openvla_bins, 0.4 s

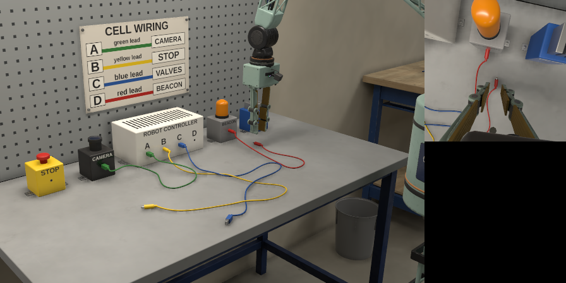R 176 -59 2013, -2 94 34, 71 -23 67, 37. Base. Camera 711, 0 -94 -34

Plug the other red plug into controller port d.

131 140 132 129 126 126 53 128 128 128
